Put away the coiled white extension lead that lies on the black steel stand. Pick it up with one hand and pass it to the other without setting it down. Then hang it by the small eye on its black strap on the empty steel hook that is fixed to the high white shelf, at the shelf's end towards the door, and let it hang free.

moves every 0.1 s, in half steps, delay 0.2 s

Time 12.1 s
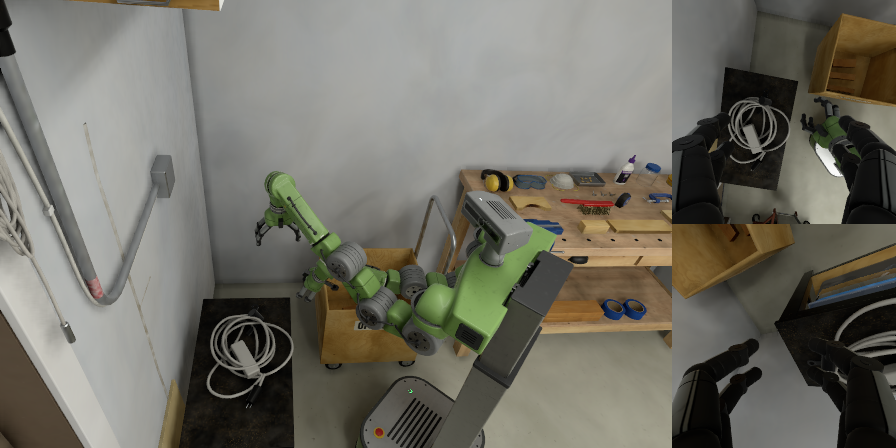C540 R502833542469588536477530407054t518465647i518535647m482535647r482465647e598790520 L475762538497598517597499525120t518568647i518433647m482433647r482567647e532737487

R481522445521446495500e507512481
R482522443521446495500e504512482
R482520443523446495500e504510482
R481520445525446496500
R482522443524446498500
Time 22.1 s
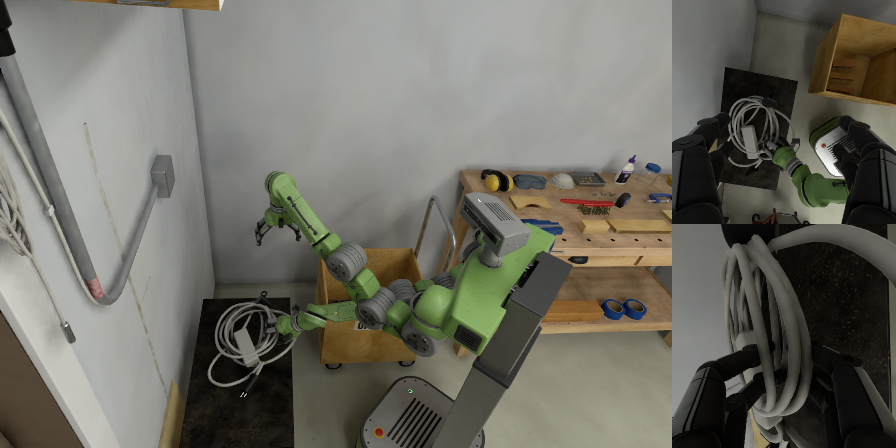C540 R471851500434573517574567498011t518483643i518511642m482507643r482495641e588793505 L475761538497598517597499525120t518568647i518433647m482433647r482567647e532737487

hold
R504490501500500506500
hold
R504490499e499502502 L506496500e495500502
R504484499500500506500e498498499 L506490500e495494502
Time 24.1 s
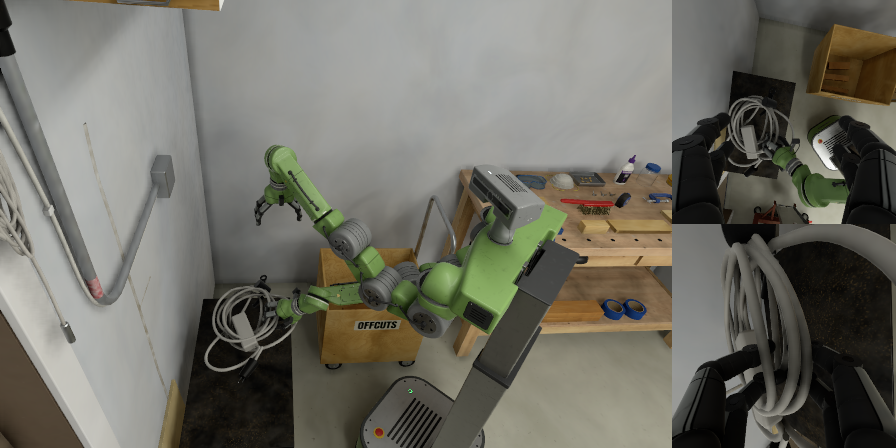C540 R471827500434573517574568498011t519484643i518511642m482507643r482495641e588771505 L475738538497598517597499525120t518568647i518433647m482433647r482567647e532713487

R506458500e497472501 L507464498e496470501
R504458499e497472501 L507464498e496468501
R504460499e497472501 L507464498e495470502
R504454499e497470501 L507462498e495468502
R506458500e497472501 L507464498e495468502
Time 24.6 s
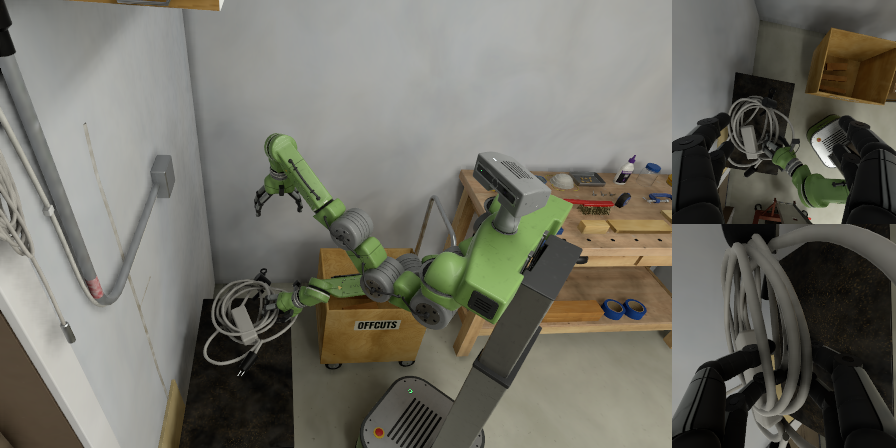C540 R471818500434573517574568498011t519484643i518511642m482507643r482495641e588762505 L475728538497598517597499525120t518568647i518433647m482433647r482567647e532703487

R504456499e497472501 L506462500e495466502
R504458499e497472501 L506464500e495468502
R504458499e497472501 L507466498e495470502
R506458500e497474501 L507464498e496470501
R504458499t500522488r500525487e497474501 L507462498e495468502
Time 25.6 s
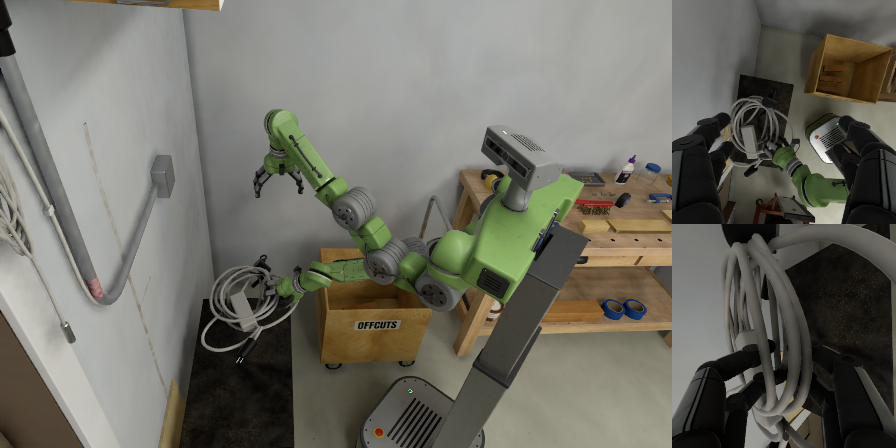C540 R471799500434573517574568498011t519484643i518511642m482507643r482495641e588743505 L475710538497598517597499525120t518568647i518433647m482433647r482567647e533685487

R506462500e497476501 L506468500e495474502
R504460499e497474501 L509464499e495472502
R504460499e496474501 L507466498e496472501
R506458500e497474501 L507466498e495470502
R506460500e497474501 L507466498e495470502
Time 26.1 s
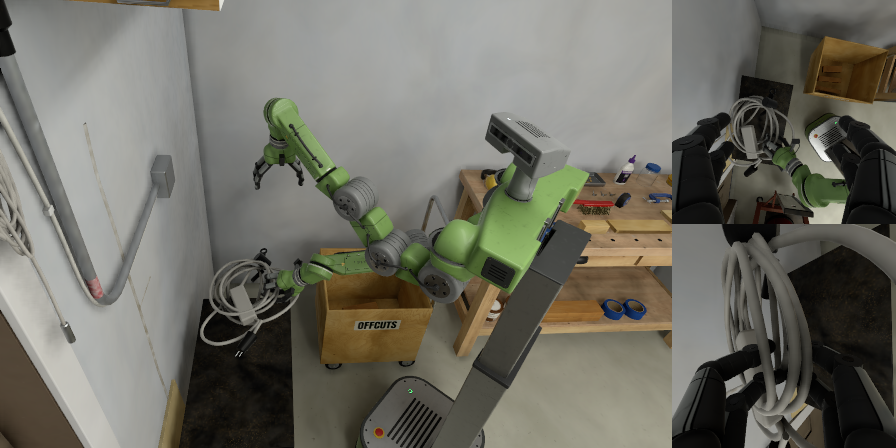C540 R471791500434573517574568498011t519484643i518511642m482507643r482494642e588735505 L475702538497598517597499525120t518568647i518433647m482433647r482567647e532677487

R504458499e496474501 L507464498e495470502
R504460499e496474501 L507466498e495470502
R506462500e497476501 L507468498e495472502
R506462500e497476501 L509468499e495474502
R506464500e496476501 L509470499e495476502
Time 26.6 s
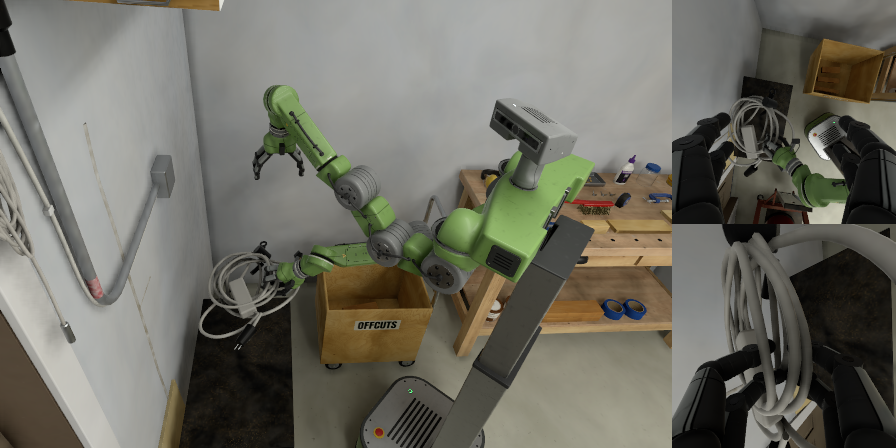C540 R471782500434573517574568498011t519484643i518511642m482507643r482494642e588726505 L475693538497598517597499525120t518568647i518433647m482433647r482567647e532668487

R504462499e496476501 L507470498e495474502
R504464499r500525488e497478501 L507468498e493472502
R504464499e497478501 L507470498e493474502
R506464500e497478501 L509470499e495474502
R506462500e499478502 L509470499e495474502
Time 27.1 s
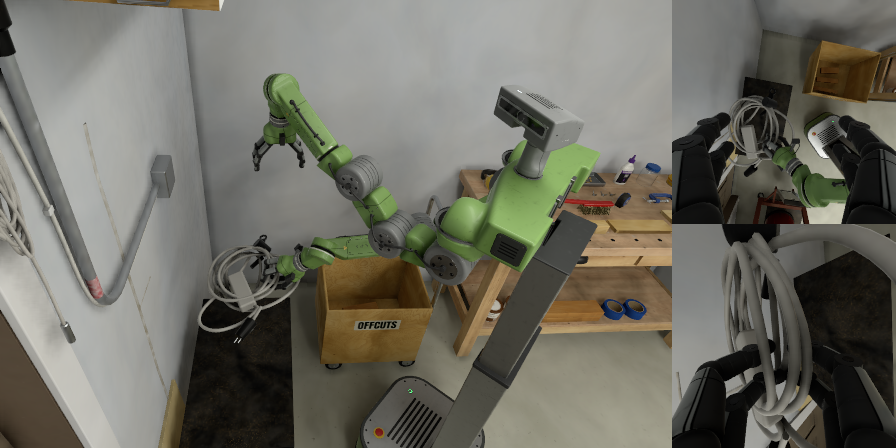C540 R471774500434573517574568498011t519484643i518511642m482507643r482494642e588718505 L475685538497598517597499525120t518568647i518433647m482433647r482567647e532660487

R506464500e497478501 L509470499e492474504
R506468500e497478501 L507474498e492478504
R506476500e496482501 L507482498e492486504
R504484499e496490501 L507490498e493494502
Re494502500
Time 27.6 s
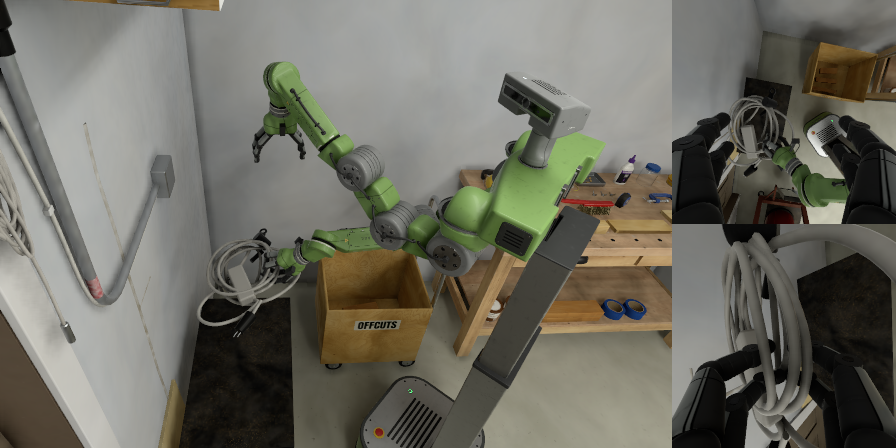C540 R471767500433573517574568498011t519484643i518511642m482507643r482495642e588711505 L475678538497598517597499525120t518568647i518433647m482433647r482567647e533653487

Rt499523487i501473485r501524488e496506501
R506490500e496508501
Re499506502 Le495500502
hold
hold
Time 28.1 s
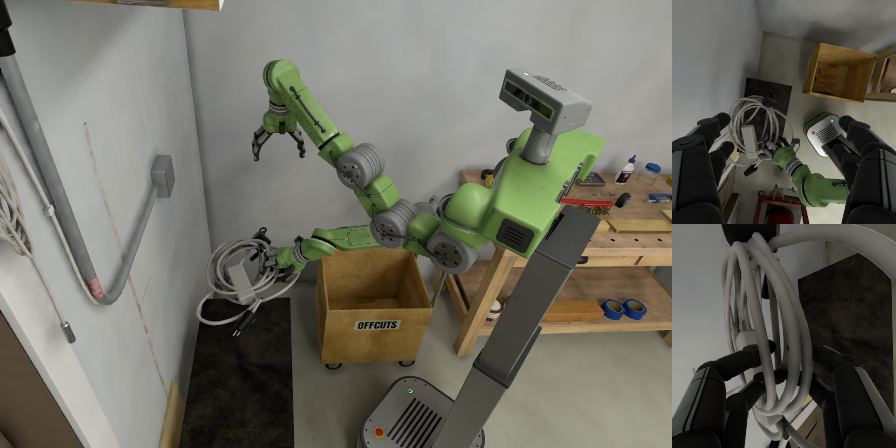C540 R470766500434573517574568498011t518484642i518511642m482507643r482495642e588709505 L475677538497598517597499525120t518568647i518433647m482433647r482567647e533652487

hold
hold
hold
hold
hold
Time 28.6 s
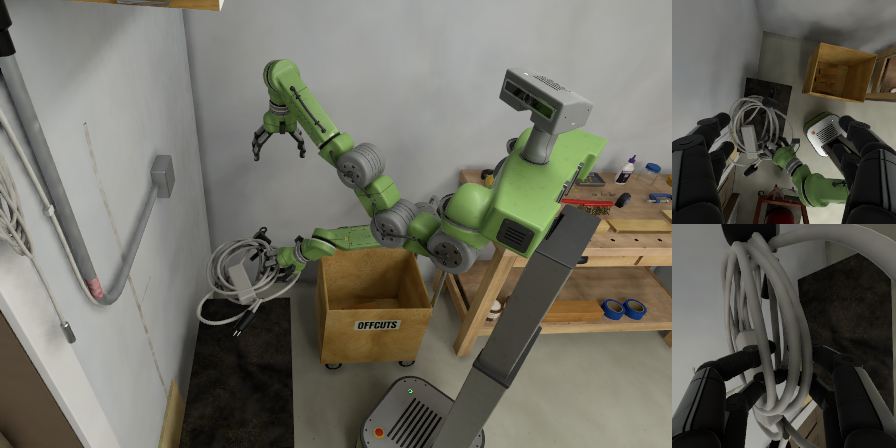C540 R471766500433573517574568498011t518484642i518511642m482507643r482495642e588709505 L475677538497598517597499525120t518568647i518433647m482433647r482567647e533652487

hold
hold
hold
hold
hold
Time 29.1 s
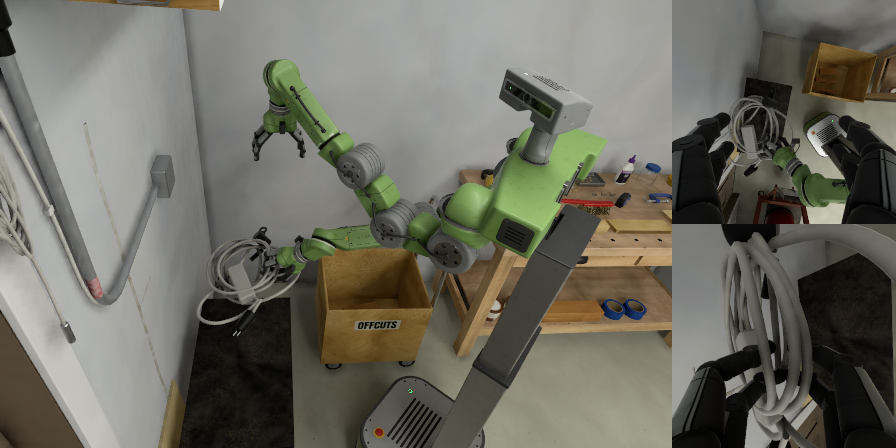C540 R471766500433573517574568498011t518484642i518511642m482507643r482495642e588709505 L475677538497598517597499525120t518568647i518433647m482433647r482567647e533652487

hold
hold
hold
hold
Rr500523489
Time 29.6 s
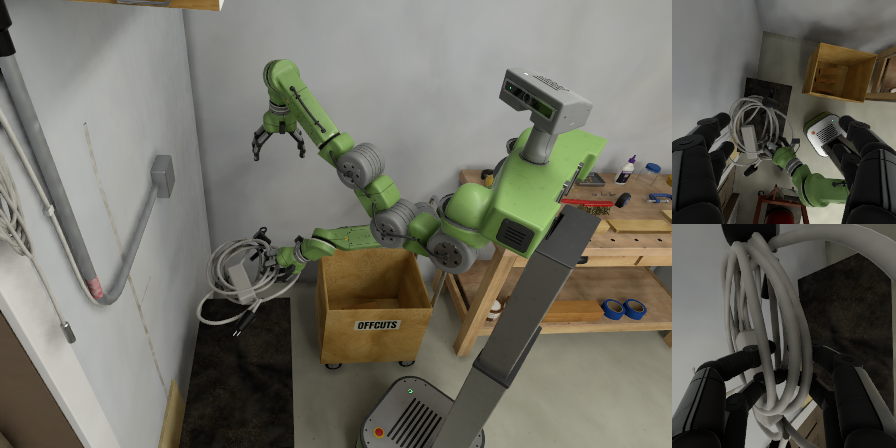C540 R471766500434573517574568498011t518484642i518511642m482507643r482495642e588709505 L475677538497598517597499525120t518568647i518433647m482433647r482567647e533652487

hold
hold
hold
hold
hold
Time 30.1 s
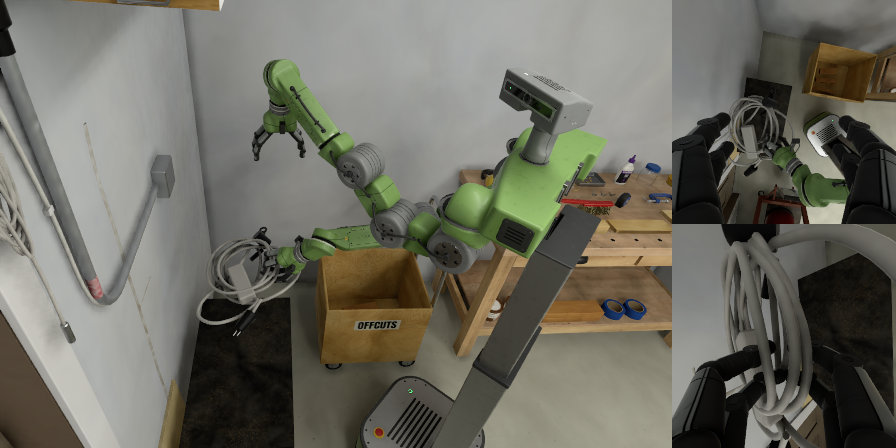C540 R471766500433573517574568498011t518484642i518511642m482507643r482495642e588709505 L475677538497598517597499525120t518568647i518433647m482433647r482567647e533652487

hold
hold
hold
hold
hold
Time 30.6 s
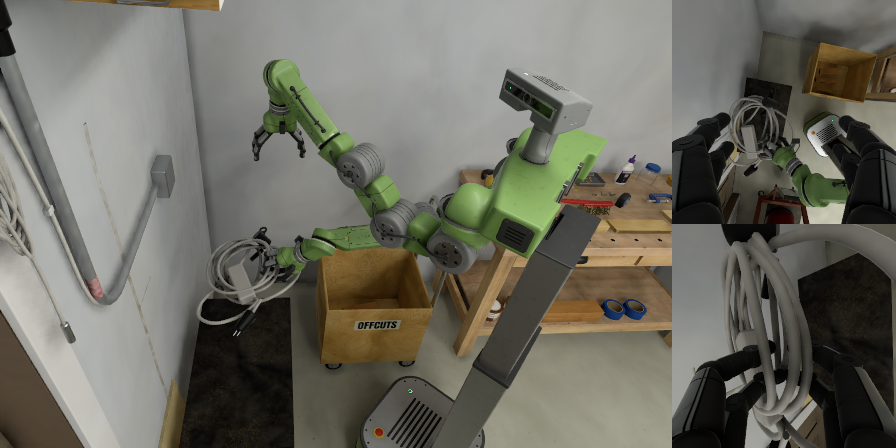C540 R471766500433573517574568498011t518484642i518511642m482507643r482495642e588709505 L475677538497598517597499525120t518568647i518433647m482433647r482567647e533652487

L496494482497500509500
L482490460491502520500
L469486436485504531500
L458482420480504540500
Re502502501 L454478412475504542500e504546489
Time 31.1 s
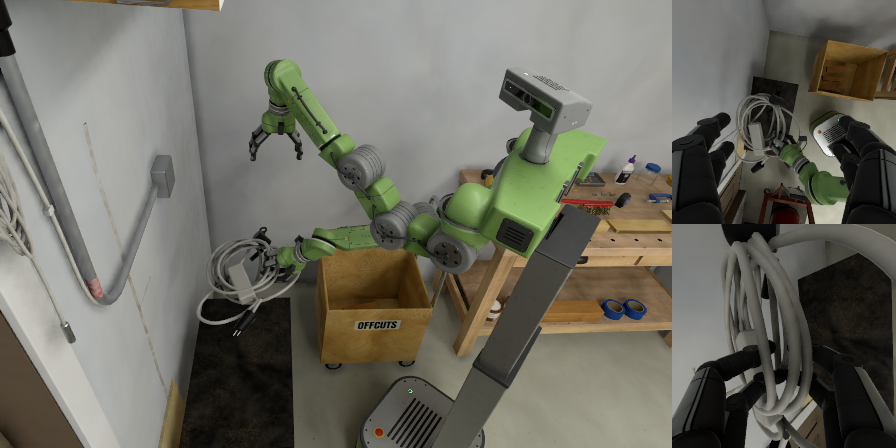C540 R471766500433573517574568498011t518484642i518511642m482507643r482495642e588709505 L472676534490598515597506524120t518568647i518433647m482433647r482567647e533653486

L456474413472502543500
L458468413470502543500
L463462413469502540500
L467460412467500539500
Rt501523486r500522490 L470458411467500539500
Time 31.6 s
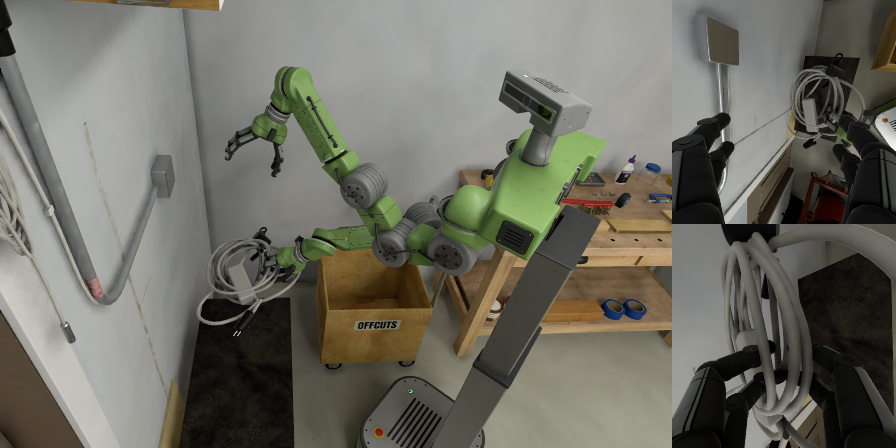C540 R471766500433573517573568498011t518484642i518511642m482507643r482495642e588708505 L457670511454589495587546515120t518568647i518433647m482433647r482567647e536664481

L473454412465500539500
L476452411463498538500
L480448411462496537500
L486446413460496537500
L492444414458496536500e514544473
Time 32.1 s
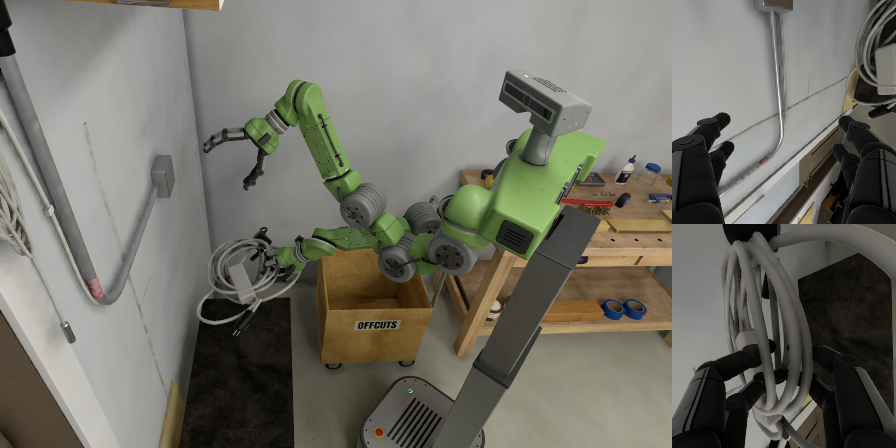C540 R471766500433573517573568498011t519484642i518511642m482507643r482495642e588708505 L447658486427562472566575496120t518568647i518432647m482432647r482567647e537678477

L498440415458494536500
L504438417456494535500
L510436417454492535500
L513436420450492533500
L518436424449490531500
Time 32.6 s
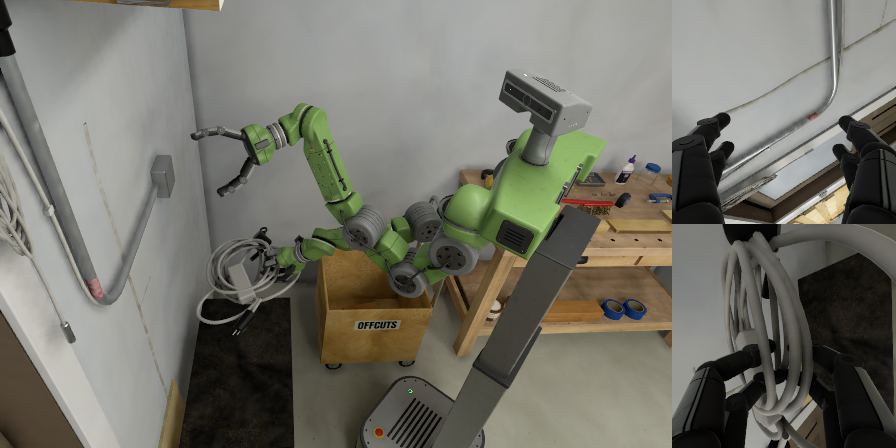C540 R471766500433573517573568498011t519484642i518511642m482507643r482495642e588708505 L443642462414521452540585466120t518568647i518432647m482432647r482567647e539691471

L523436428449488531500
L528438433448488528500
L532440439448488528500
R504488499 L535440442448488526500
R499474496502500513500e503510499 L537444447447486524500e511530451
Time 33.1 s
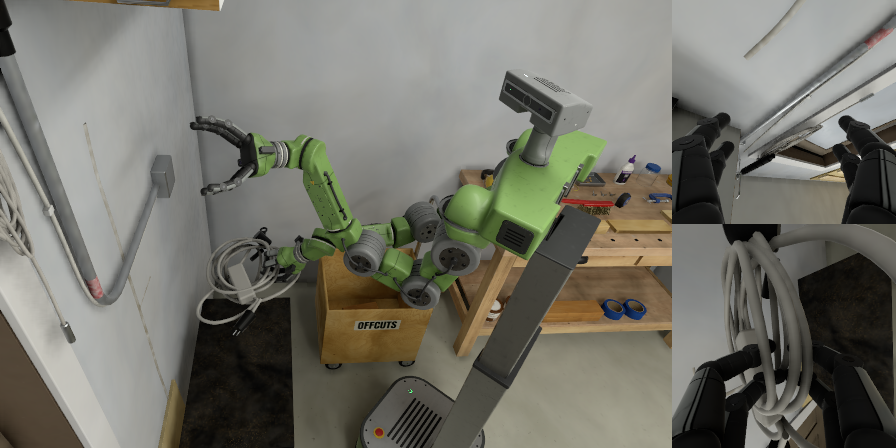C540 R471766500433573517574568498011t519484642i518511642m482507643r482495642e588708505 L447624441420473447522569431120t518568647i518432647m482432647r482567647e540704461

R494454492505500523500e506518494 L540448452445484523500e509514474
R488430487508500532500 L542452458446484521500
R483412483510500539500 L543458462445484519500
R479404480509498541500 L543462466445484519500
R482402479509496541500 L542466470445484517500
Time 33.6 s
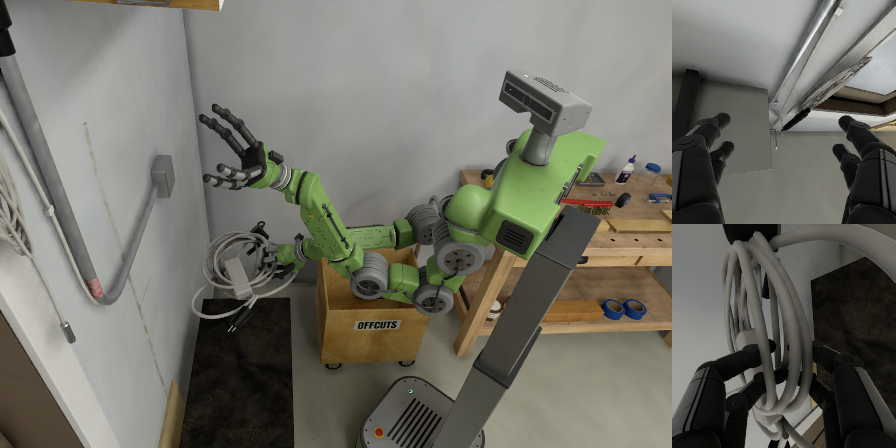C540 R468758498426564519565576501011t519484642i518511642m482507643r482495642e590710504 L456609428436433461522532408120t518568647i518432647m482432647r482568647e544711448

R484402480508494543500 L543468475446482515500
R485402476508494543500 L541472478447480513500
R488400473509492541500 L543476481445480513500
R493396472507490541500e501508496 L543480481445480513500e482506441
R496396469507488541500r501521491 L542486483445480511500
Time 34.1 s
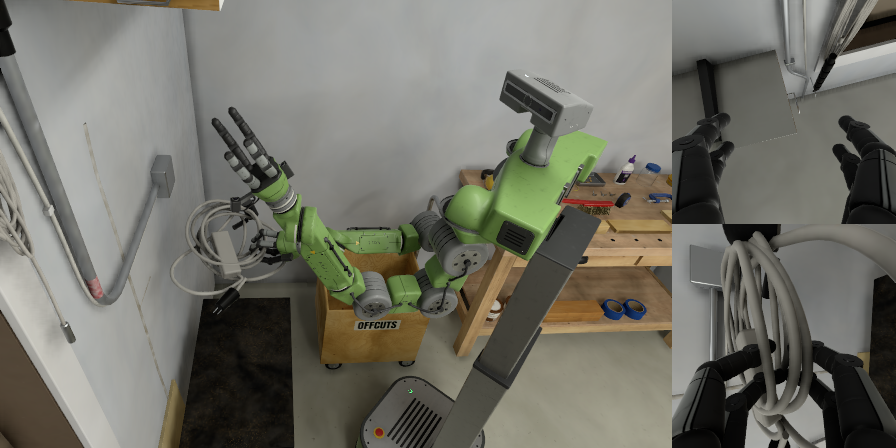C540 R461733493408533520536593509011t519484642i518511642m482507643r482495642e594714502 L466600421451413492537488408120t518568647i518432647m482432647r482568647e543716435

R499396466508486539500 L539490486446480509500
R502394463508484539500 L536494487446478509500
R504394463508484537500 L534498487445478506500
R508398460509482535500 L531504485446478504500
R510396459509480535500 L527508484446478502500
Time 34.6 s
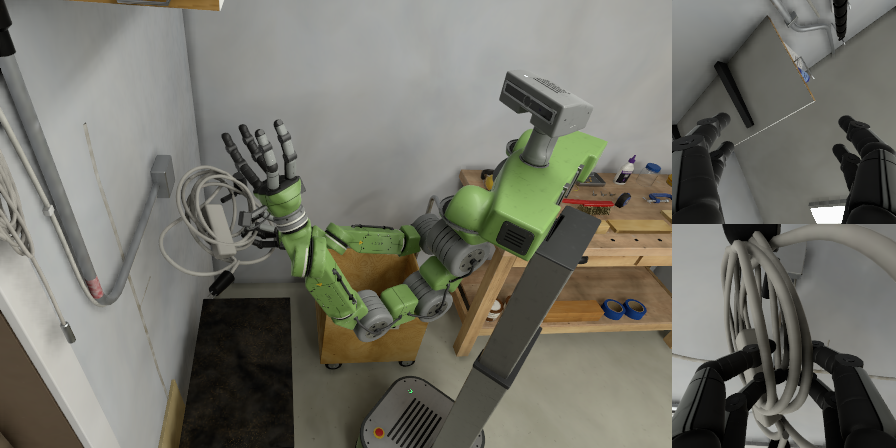C540 R458705483400501510502598519010t519485642i518511642m482507643r482495642e594715501 L475598417457414528555450433120t518568647i518432647m482432647r482568647e541715419

R513396458510480533500 L525512483446476502500
R515398457513480530500 L526514481444476502500
R518398453514478528500 L524516479445476500500
R521398452514476526500 L523518476446476498500
R523398451515476522500 L520522473446476496500
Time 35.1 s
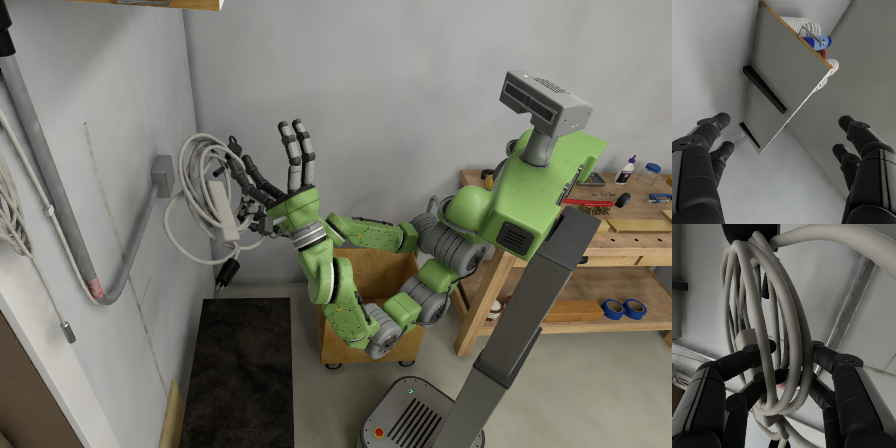C540 R458679470404473490472592527010t519485642i518511642m482507643r482495642e591713500 L480602413449436557567429479120t518568647i518432647m482432647r482568647e543708403

R526398450517476519500 L519524469447476494500
R527400448519476517500 L521526465448476492500
R527400448521476514500t499523487i501472485m501465477r501520492 L521526463448476492500
R527400446524478510500 L519526458446474492500
R529400447527480507500 L520526456448474490500
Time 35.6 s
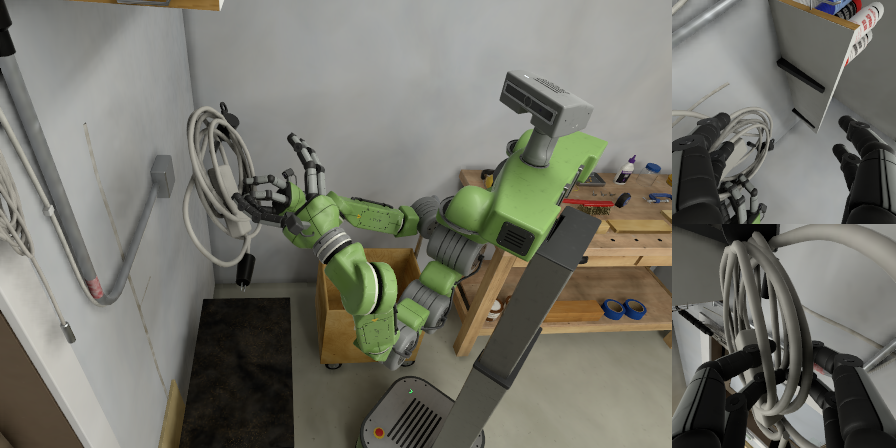C540 R463653454415461463449580533010t519485642i518511642m482507643r482495642e589697500 L484610405433470567563429531120t518568647i518432647m482432647r482568647e549697390

R529402449529482502500 L520522460455478491500
R525406452531488496500 L518518468463482491500
R521410459530496492500 L513512475473486493500
R520410467529502489500 L510508482480490495500
R519420477523506489500 L510502491
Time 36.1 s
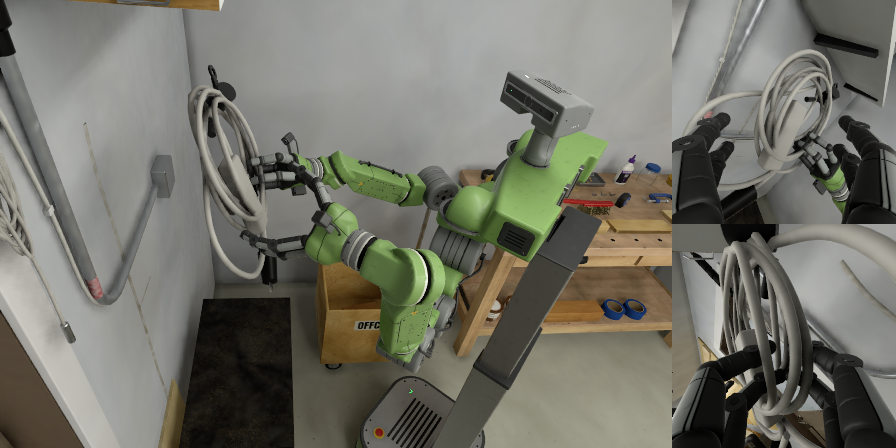C540 R469630438425474439440566545010t518485642i518511642m482508643r482495642e587670499 L487618394418504557547447571120t518568647i518432647m482432647r482568647e554686383

R515432486516510491500i501472485m501464476r501520492 L509498499496498499500
R513448492509510493500
R512460496504508495500
R510476501
hold
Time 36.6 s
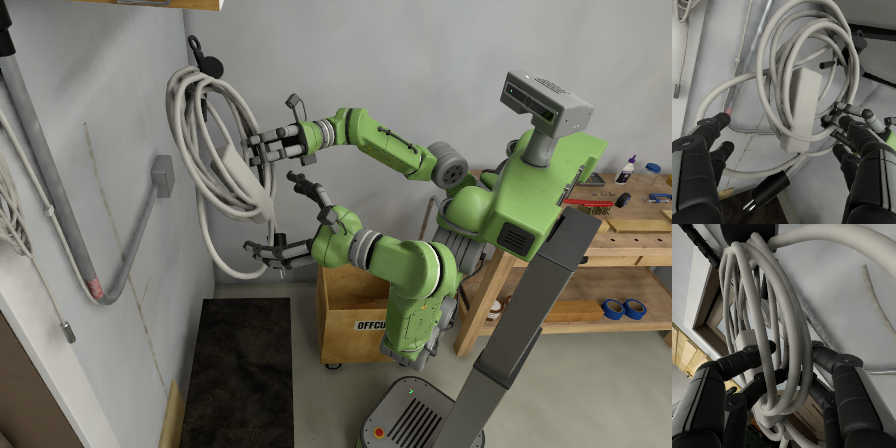C540 R471613431421497439450559563010t518485642i518511642m482508643r482495642e587650495 L487619391415511552542453578120t518568647i518432647m482432647r482568647e555684382

R508492503
hold
R508492501494500500500
hold
hold
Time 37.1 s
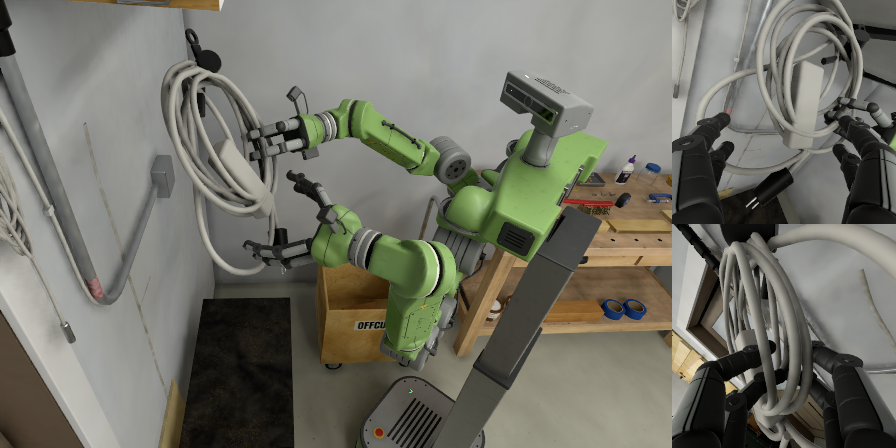C540 R471611432419499441452559565010t518485642i518511642m482508643r482495642e587647494 L487619391416511552542453578120t518568647i518432647m482432647r482568647e555684382

hold
R509494503493500502500
L507496505
L509496505
hold
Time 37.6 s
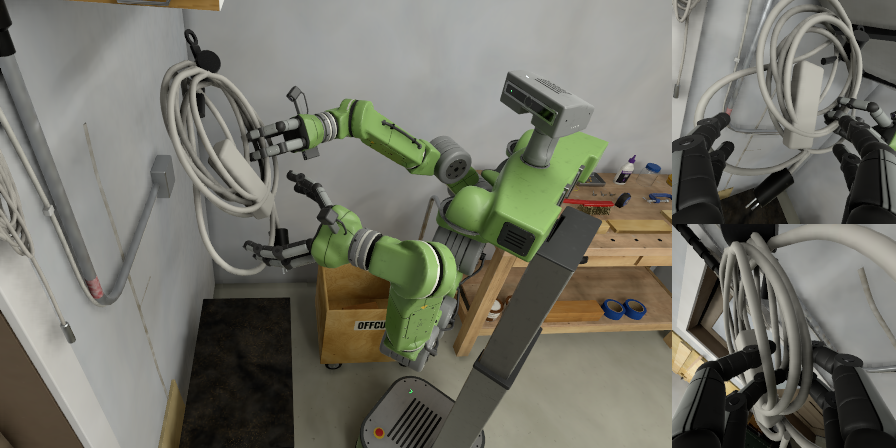C540 R471611431419500441452560564010t518485642i518511642m482508643r482495642e587646494 L487619391415511552542453578120t518568647i518432647m482432647r482568647e555684382

hold
hold
hold
hold
hold
